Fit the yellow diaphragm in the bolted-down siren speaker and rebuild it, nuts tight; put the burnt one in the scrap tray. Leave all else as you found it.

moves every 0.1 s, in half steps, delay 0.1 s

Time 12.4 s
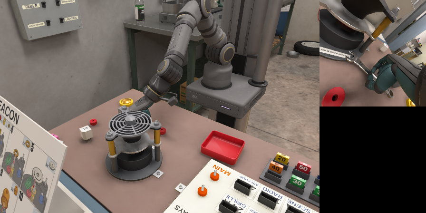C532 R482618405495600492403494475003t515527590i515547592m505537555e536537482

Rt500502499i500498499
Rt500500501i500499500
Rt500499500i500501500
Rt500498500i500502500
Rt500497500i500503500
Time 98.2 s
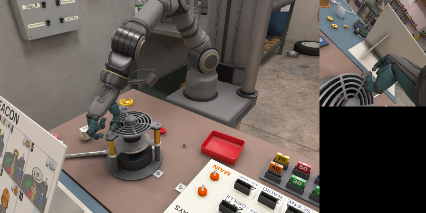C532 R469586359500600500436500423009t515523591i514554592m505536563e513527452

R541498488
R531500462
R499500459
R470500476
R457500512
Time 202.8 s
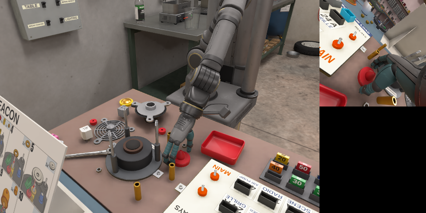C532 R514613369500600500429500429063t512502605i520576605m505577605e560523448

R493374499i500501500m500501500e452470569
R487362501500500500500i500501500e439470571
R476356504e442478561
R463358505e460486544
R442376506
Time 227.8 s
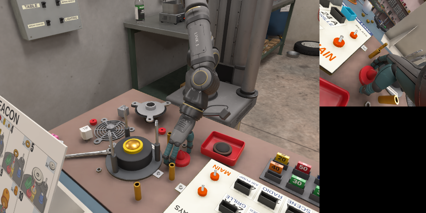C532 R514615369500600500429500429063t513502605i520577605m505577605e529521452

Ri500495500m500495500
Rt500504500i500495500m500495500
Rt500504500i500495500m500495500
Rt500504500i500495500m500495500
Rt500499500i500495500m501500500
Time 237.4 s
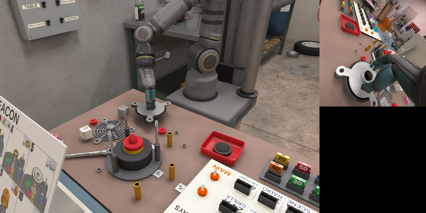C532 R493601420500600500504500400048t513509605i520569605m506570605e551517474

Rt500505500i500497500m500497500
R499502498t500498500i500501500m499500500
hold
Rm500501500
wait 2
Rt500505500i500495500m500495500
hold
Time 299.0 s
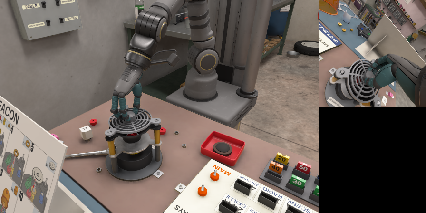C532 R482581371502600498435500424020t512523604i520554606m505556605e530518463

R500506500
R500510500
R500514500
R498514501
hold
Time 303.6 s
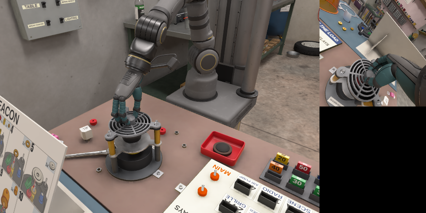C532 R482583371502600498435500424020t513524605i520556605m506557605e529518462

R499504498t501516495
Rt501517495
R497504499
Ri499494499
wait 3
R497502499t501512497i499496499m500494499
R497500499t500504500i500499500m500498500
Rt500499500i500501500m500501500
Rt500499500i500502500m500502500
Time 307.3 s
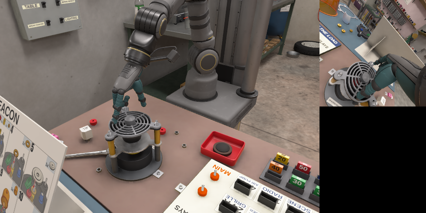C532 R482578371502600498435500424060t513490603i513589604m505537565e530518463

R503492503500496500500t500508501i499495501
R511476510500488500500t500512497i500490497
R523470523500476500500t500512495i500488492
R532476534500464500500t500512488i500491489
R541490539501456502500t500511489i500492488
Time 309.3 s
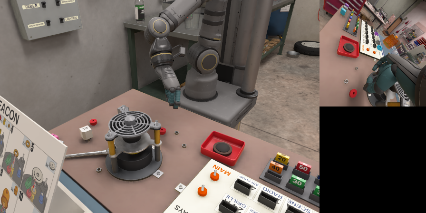C532 R510592396500600500529500404013t514521590i514557591m505537562e552517471

R513604514
R508586508502492499500
R502560504
R501534502
R498516501
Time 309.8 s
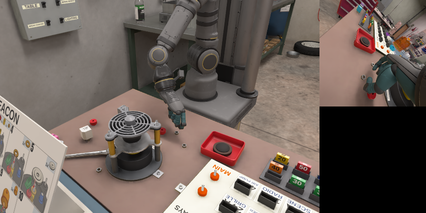C532 R513611399501600500539500408014t514521590i514558591m505537562e541516467

hold
hold
hold
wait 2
R498508501
R498518501
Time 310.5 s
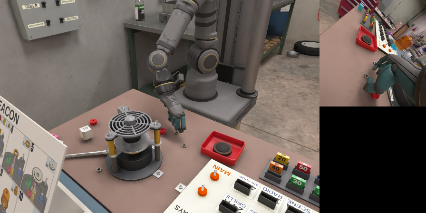C532 R513614399500600500540500408014t514521590i514558591m505537562e539516467

R498524501
R498526501
R498526501
R500524500
R500518500
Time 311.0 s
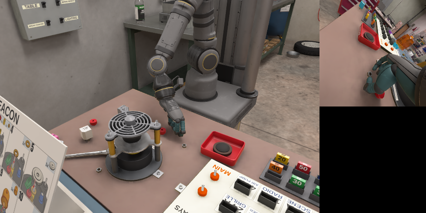C532 R513618399500600500540500408014t514521590i514558591m505537562e536517465

hold
hold
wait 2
Rt500504500i500496501
hold
hold
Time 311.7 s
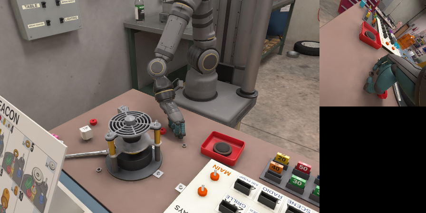C532 R513620399500600500540500408012t514522590i514556591m505537562e534517465

Rt500503501i500496501
Ri500496501
Ri500496500
Rt501502500i501495501
Rt501503500
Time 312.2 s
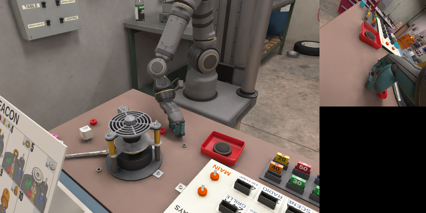C532 R513619399500600500540500408005t514526591i515551591m505536562e534517465

hold
Rt500500499i500499499
Rt500502498i500498498m500500498
Rm500500497
Rt500504499i500496499
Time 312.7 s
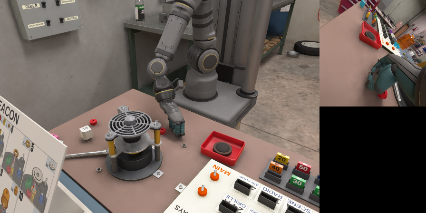C532 R513620399500600500540500408003t514527590i516549591m505537561e534517465

Rm500500497
hold
hold
R498490501m500500497
R498480501
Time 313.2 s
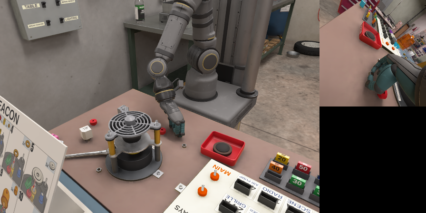C532 R513620399500600500540500408003t514527590i515548591m505537558e534517465

R498464501
R497450499
R490428498500502500500m500501499
R480406494
R462388488500506500500
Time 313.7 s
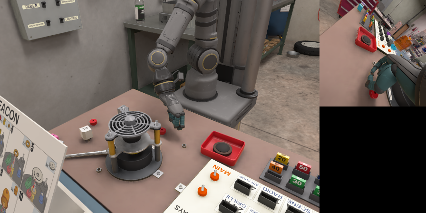C532 R513611399500600500539500408003t514527590i515548592m505537555e540516467

R444382483500508500500
R423390475500512500500
R406402470500514500500
R390416464500516500500
R380430461500518500500
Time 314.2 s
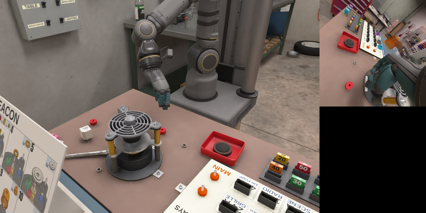C532 R500590395500600500533500406003t514527590i515548592m505538555e543516469

R377442460500518500500
R383452462500518500500e410518481
R406474470
R434494479498510501500
R461504487
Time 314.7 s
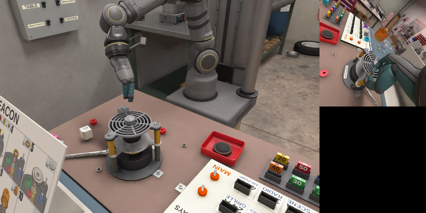C532 R479580388501600501523500403003t514527590i515548592m505538555e527518464

R480506494
hold
hold
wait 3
R502508499
R503518501
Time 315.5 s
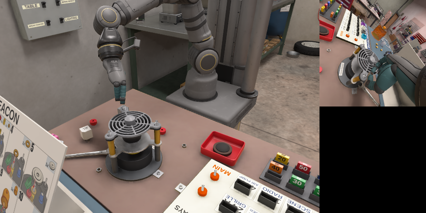C532 R475581386500600500521500402003t514527590i515548592m505538555e523520463

R504524500
R503524501
R503522501
R501518502
R500512500
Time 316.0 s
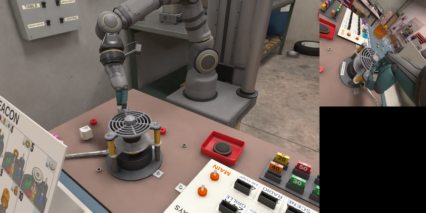C532 R476585386500600500521500402003t514527590i515548592m505538555e523520463

R498508501500506500500
R498504501500528500500
R498502501500554500500
R499500503500574500500
R499500503500584500500
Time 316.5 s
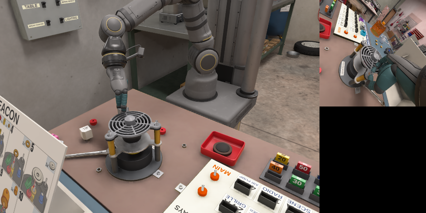C532 R476586386500600500510500401003t514527590i515549592m505538555e525519464

R499500503500588500500
R497500503500590500500
R499500503500590500500t501502499i501495497
R499498503500586500500
R498498501499564503500
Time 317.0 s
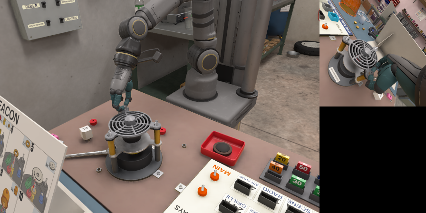C532 R476587387501600501453501412003t514528590i515549592m505538555e536517466

hold
hold
hold
hold
hold
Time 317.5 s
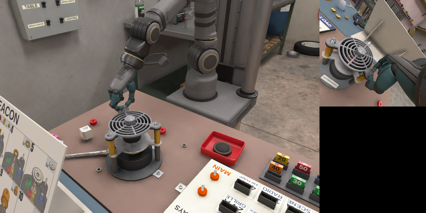C532 R476587387500600500431500428003t514527590i515548591m505538555e539516466

hold
Ri501497498
Rt500501500i500499500
Rt500499500i500501500
Rt500498500i500501500
Rt500498500i500502500
Rt500497500i500503500
hold
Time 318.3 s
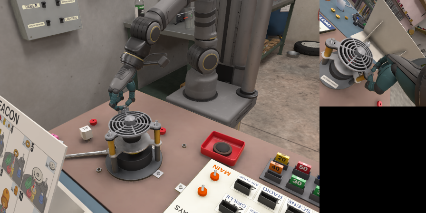C532 R476586387499600500431500428006t514525590i515550592m505538555e539516466

Rt500499500i499504500m500500502
Rm500499504
Rm500499506
hold
Rm500500504
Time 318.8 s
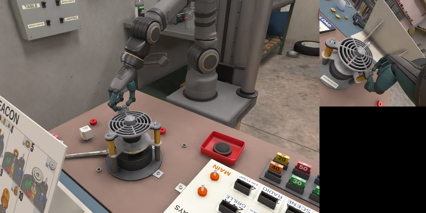C532 R476586387500600500431500428009t514524590i514554592m505536559e539516466

Rt501501500
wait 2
R515500489499492498500
R526500484499486498500
R523500503499486498500
R506500528
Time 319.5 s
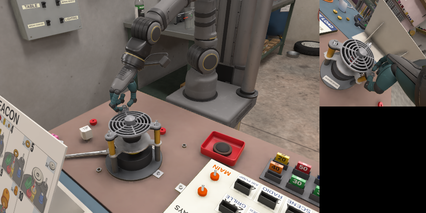C532 R477586386500600500433500426009t515525590i514555592m505537562e539516466

R474500536500496500500
R453500523
R456500495i500497499
R481500467
R518500461
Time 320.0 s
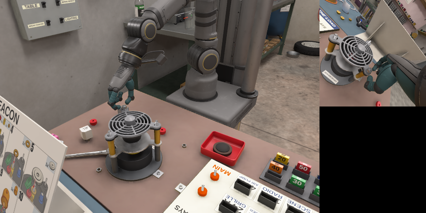C532 R474586389500600500436500423009t515525590i514555592m505537562e539516467

R541500475
R539500504
R516500532
R478500540
R455500527
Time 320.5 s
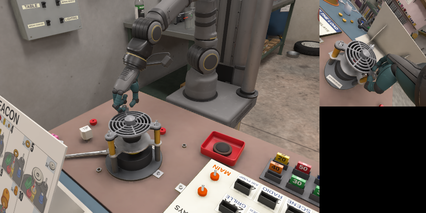C532 R479587387500600500436500423009t515524590i515554592m505537562e540516467

R455502498
R481500467
R519500459
R541500475
R540500506
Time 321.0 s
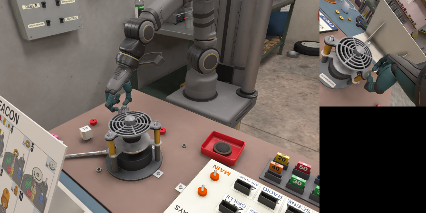C532 R474587386500600500436500423010t512522591i515554592m505537562e537517465

R516500532
R480500539
R456500524
R457502497
R481500467
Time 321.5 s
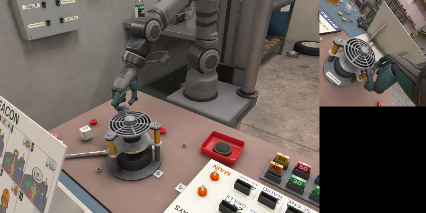C532 R476587389500600500436500423009t515524590i514556592m505537562e540516467

R518500461
R542500477
R539500504
R515500533
R478500540
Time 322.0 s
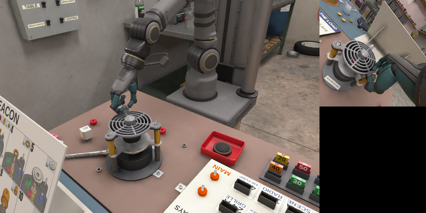C532 R478587385500600500436500423009t514524591i515554592m505537562e539516466

R455500527
R457500497
R481500467
R519500459
R541500475
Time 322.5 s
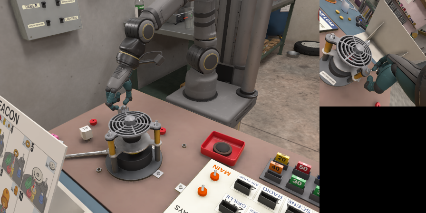C532 R473587388500600500436500423008t515525590i515555592m505537562e537517466

R540500506
R516500532
R480500539
R454500525
R457502497
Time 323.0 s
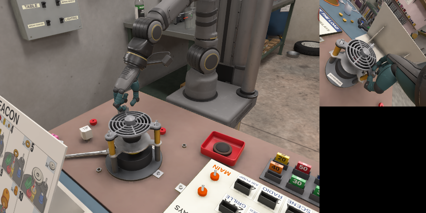C532 R478586388500600500436500423010t515524590i515557593m505537562e541516467

R481500467
R520500461
R542500477
R540500506
R516500532
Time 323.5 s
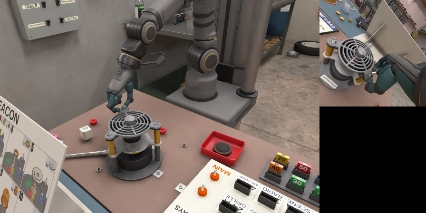C532 R476587385500600500436500423010t513523591i515554592m505537562e537517465

R478500540
R454500525
R455502498
R481500467i500497499
R518500461i500499500
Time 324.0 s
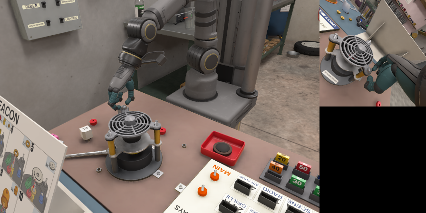C532 R474587389500600500436500423009t515525590i514555592m505537562e539516467

R541500475
R539500504
R516500532
R480500539
R457500526
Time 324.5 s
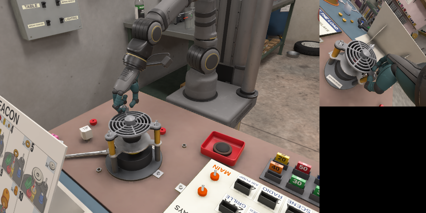C532 R479587387500600500436500423008t515524590i515554592m505537562e540516467

R457502497
R481500467i500497498
R517500460i500499499
R541500473
R530500493
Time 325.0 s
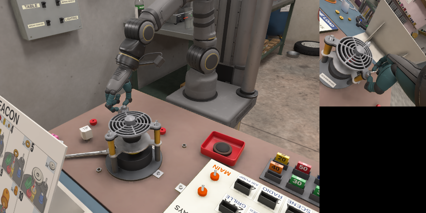C532 R474587386500600500436500423010t512523591i515554591m505537562e537517465

R503500512i500501500
R487500519
hold
R492500508
hold
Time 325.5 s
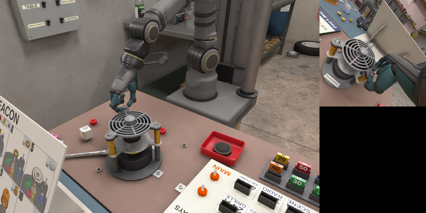C532 R476587387500600500436500423009t515525590i515555591m505537562e539516466

hold
hold
R512500488
R524500481
R520500500
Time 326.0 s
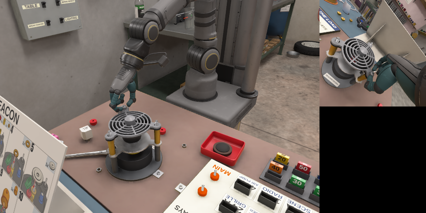C532 R477587387500600500436500423009t515525590i515555591m505537562e539516466

R503500527
R474500536
R453500523
R455502496i500497499
R481500467i500496499
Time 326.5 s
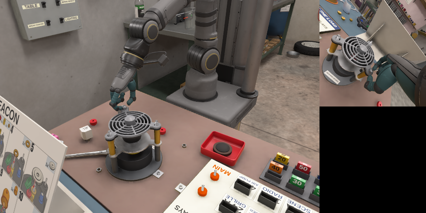C532 R475587389500600500436500423009t515525590i515556592m505537562e540516467

R520500461i500499500
R542500477
R539500504
R516500532
R480500539
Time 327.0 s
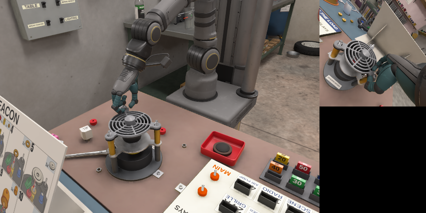C532 R478587386500600500436500423009t514524590i515555591m505537562e538516466

R454500525
R457502497
R481500467i500497499
R518500461i500499500
R541500475
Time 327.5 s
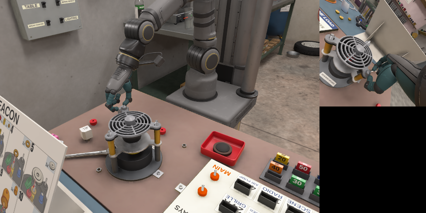C532 R474587387500600500436500423009t514524591i515555591m505537562e537517466

R539500504
R516500532
R480500539
R455500527
R457502497
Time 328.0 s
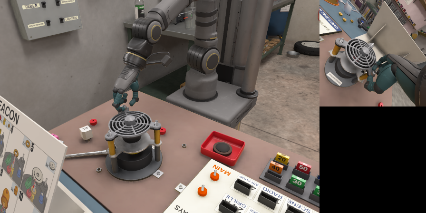C532 R477587388500600500436500423010t515524590i515557593m505537562e540516468

R481500467i500497499
R517500460i500499500
R541500475
R539500504
R516502532
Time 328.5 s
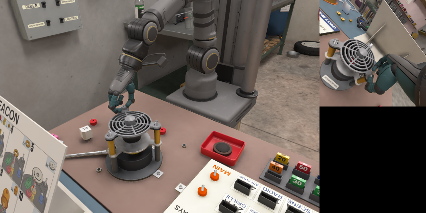C532 R477587385500600500436500423009t514523591i515554592m505537562e537517465

R480500539
R457500526
R457502497
R481500467i500497499
R517500460i500499499
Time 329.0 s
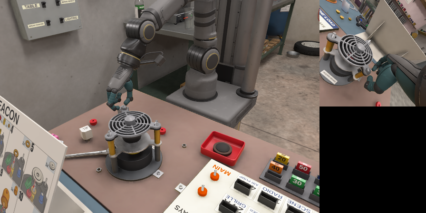C532 R474587389500600500436500423009t515525590i515555592m505537562e538516467

R541500475
R539500504
R518502531
R480500539
R455500527
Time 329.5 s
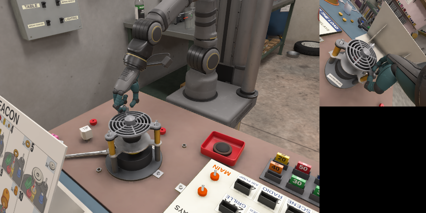C532 R479587387500600500436500423009t515524590i515555592m505537562e539516467

R455502498
R482500469
R518500461
R541500475
R537500505
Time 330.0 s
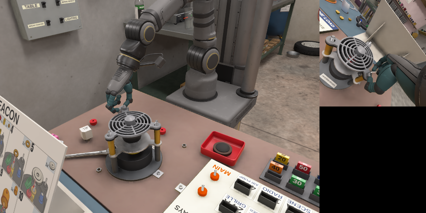C532 R475587386500600500436500423010t513523591i515554591m505537562e537517465

R515500533
R480498539
R457500526
R453500499
R478500470
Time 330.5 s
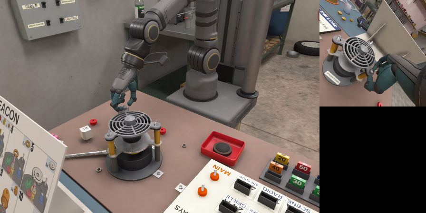C532 R475587389500600500436500423009t515525590i515555592m505537562e540516467

R517500460
R541500475
R539500504
R518500531
R480500539
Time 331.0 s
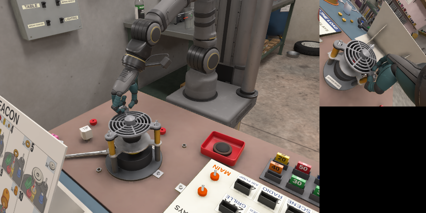C532 R478587386500600500436500423009t514524591i515554591m505537562e538516466

R458500528
R466502508
R494500487
R511500480
R511500486
